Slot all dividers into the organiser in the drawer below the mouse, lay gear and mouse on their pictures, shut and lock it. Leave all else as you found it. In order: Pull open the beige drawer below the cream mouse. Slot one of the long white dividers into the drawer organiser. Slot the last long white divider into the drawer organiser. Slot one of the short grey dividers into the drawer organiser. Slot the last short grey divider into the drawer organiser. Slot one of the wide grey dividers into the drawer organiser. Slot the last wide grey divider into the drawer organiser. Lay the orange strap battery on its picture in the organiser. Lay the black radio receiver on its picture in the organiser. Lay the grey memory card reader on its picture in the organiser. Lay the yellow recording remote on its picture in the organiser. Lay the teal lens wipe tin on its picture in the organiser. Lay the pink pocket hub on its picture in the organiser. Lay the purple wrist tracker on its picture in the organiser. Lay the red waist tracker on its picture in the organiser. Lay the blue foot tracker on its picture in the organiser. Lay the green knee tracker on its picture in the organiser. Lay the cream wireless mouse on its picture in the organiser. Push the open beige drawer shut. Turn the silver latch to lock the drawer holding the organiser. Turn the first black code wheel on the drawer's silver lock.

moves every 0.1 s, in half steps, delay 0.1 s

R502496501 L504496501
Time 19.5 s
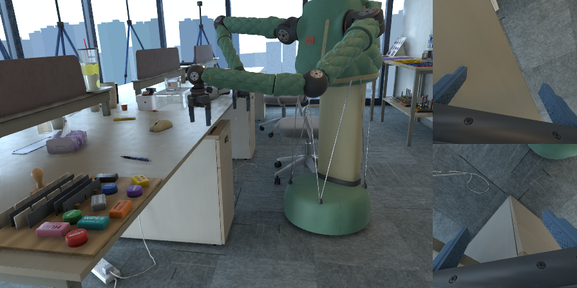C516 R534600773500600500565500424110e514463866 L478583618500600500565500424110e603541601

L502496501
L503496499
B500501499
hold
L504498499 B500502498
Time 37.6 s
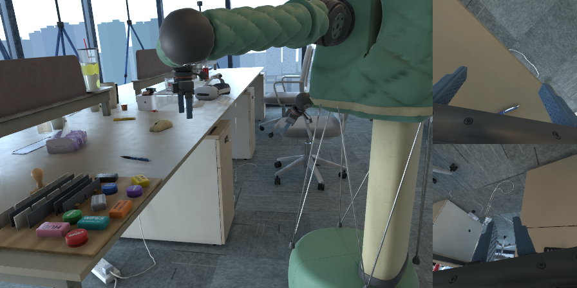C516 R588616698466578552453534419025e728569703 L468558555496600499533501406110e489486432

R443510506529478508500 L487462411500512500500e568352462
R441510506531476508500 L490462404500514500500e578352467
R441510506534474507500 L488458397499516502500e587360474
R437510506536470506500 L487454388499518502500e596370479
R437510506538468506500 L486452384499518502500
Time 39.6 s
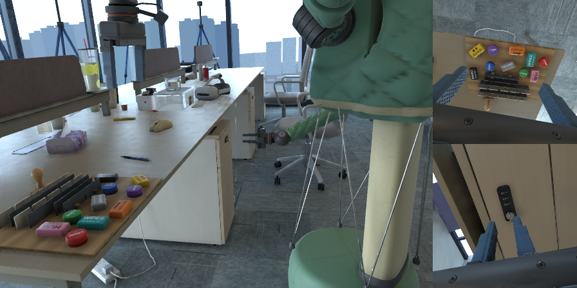C516 R530627703402501522500600498025e697576713 L450514437492600503470501405110e572420409

L499488478
hold
hold
hold
hold
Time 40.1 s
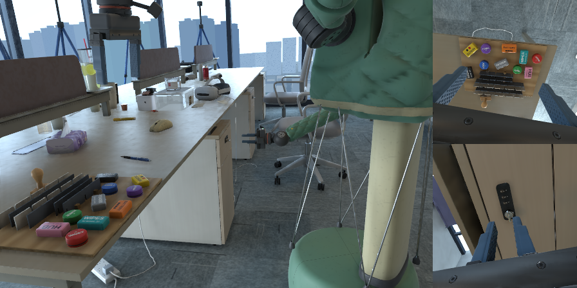C516 R530627702402500520500600500025e696576714 L449512431492600503467500406110e573421408

hold
R504494501 L506494500
hold
L504494501
hold
hold
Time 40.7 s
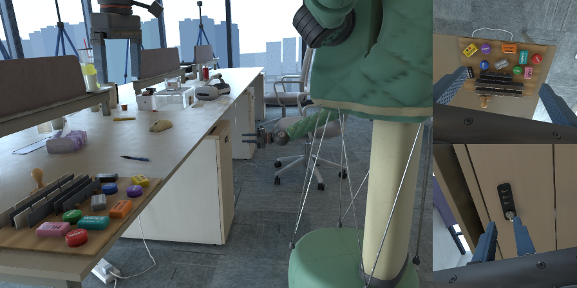C516 R530627703402500520500600500025e697576714 L450511431492600503467500406110e574421409

R479500493 L504496499500502500460
R458504486 L504496499500502500460
R441504482 L502496501500500500460
R437504485499502502500 L502496501500500500460
R442504495 L504496501500500500460
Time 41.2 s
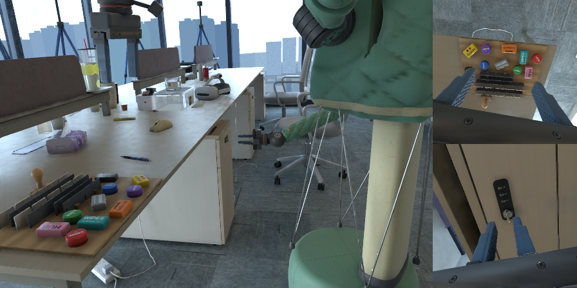C516 R521628700402500520500600500025e688581710 L449511431492600503467501406065e574421409

R451502502500500500500 L504496499500500500460
R458498507 L504496499500500500477
R464496507
R480498504
hold
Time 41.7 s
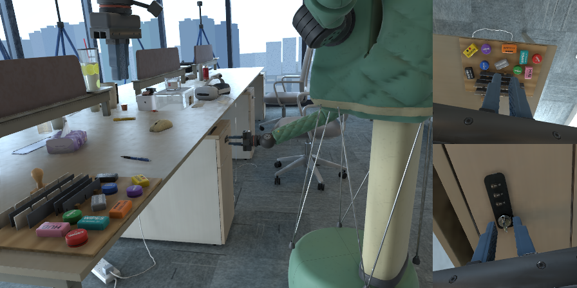C516 R509628701402500520500600500025e679585709 L450511431492600503466501406014e574421409

hold
hold
hold
R502498501500500500475
hold
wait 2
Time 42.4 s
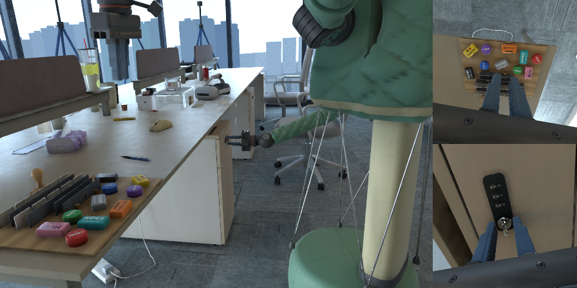C516 R509628701402500520500600500008e679584709 L450511431492600503466501406014e574421409

hold
hold
R500498500 L499498502
R516498497 L490510505500508500500
R534498492e523490506 L476526509498520499500
R557498487e542484508 L461544510498530499500
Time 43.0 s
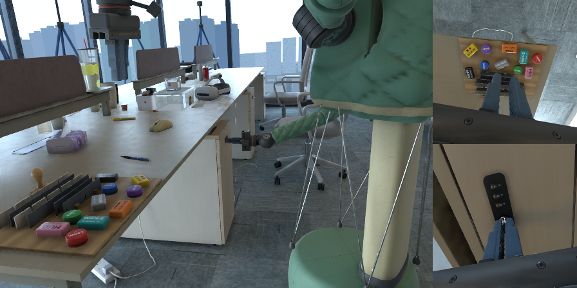C516 R510629701402500520500600500004e680584709 L448513431492600504463501407014e570423408

R579498484e561480508 L452554511498536499500
R602498479e580476506 L449558514501540498500
R615498477e587470506 L449558514499542497500
R620498475e590462507 L446558516498540499500
R622498476 L444562517498540499500
